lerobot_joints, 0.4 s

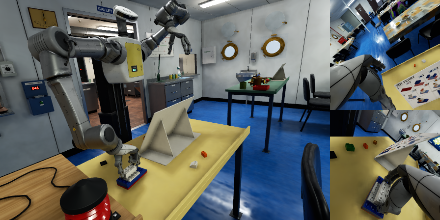R joints 33 91 -107 91 5 35 22, 313 -534 55, 1 0 -100, 24 97 1, 57, tips 12 11 134, 25 85 135, 6 85 135, -11 47 60. L joints 121 44 -81 114 -87 78 -94, 432 -42 542, -9 5 -99, -97 21 10, 104, tips 9 10 133, 25 -112 135, 6 -113 135, -11 -113 131. Torso joints 822. Base. Camera 683 -1054 477, -32 91 -27, 95 31 -8
{"right_j1.pos": 32.8, "right_j2.pos": 90.7, "right_j3.pos": -107.2, "right_j4.pos": 91.3, "right_j5.pos": 5.3, "right_j6.pos": 35.5, "right_j7.pos": 22.3, "right_grip.pos": 55, "right_thumb_x.pos": 12.2, "right_thumb_y.pos": 11.5, "right_thumb_z.pos": 134.0, "right_index_x.pos": 25.2, "right_index_y.pos": 84.7, "right_index_z.pos": 135.4, "right_middle_x.pos": 6.0, "right_middle_y.pos": 84.8, "right_middle_z.pos": 135.0, "right_ring_x.pos": -10.7, "right_ring_y.pos": 47.0, "right_ring_z.pos": 60.3, "left_j1.pos": 121.5, "left_j2.pos": 44.0, "left_j3.pos": -81.0, "left_j4.pos": 114.5, "left_j5.pos": -87.0, "left_j6.pos": 78.4, "left_j7.pos": -94.4, "left_grip.pos": 100, "left_thumb_x.pos": 8.8, "left_thumb_y.pos": 9.9, "left_thumb_z.pos": 133.1, "left_index_x.pos": 24.9, "left_index_y.pos": -112.5, "left_index_z.pos": 134.8, "left_middle_x.pos": 6.5, "left_middle_y.pos": -112.6, "left_middle_z.pos": 135.3, "left_ring_x.pos": -11.4, "left_ring_y.pos": -113.2, "left_ring_z.pos": 131.3, "t1.pos": 821.5, "forward.pos": 0.0, "left.pos": 0.0, "turn_left.pos": 0.0}

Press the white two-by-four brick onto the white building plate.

{"right_j1.pos": 32.2, "right_j2.pos": 89.6, "right_j3.pos": -106.9, "right_j4.pos": 90.2, "right_j5.pos": 5.9, "right_j6.pos": 35.5, "right_j7.pos": 21.9, "right_grip.pos": 41, "right_thumb_x.pos": 17.2, "right_thumb_y.pos": 56.5, "right_thumb_z.pos": 122.0, "right_index_x.pos": 24.0, "right_index_y.pos": 63.3, "right_index_z.pos": 130.5, "right_middle_x.pos": 5.7, "right_middle_y.pos": 62.2, "right_middle_z.pos": 128.3, "right_ring_x.pos": -10.7, "right_ring_y.pos": 47.1, "right_ring_z.pos": 60.3, "left_j1.pos": 121.5, "left_j2.pos": 43.9, "left_j3.pos": -81.0, "left_j4.pos": 114.4, "left_j5.pos": -87.0, "left_j6.pos": 78.4, "left_j7.pos": -94.5, "left_grip.pos": 100, "left_thumb_x.pos": 8.8, "left_thumb_y.pos": 9.9, "left_thumb_z.pos": 133.1, "left_index_x.pos": 24.9, "left_index_y.pos": -112.5, "left_index_z.pos": 134.8, "left_middle_x.pos": 6.5, "left_middle_y.pos": -112.5, "left_middle_z.pos": 135.3, "left_ring_x.pos": -11.4, "left_ring_y.pos": -113.2, "left_ring_z.pos": 131.3, "t1.pos": 821.5, "forward.pos": 0.0, "left.pos": 0.0, "turn_left.pos": 0.0}
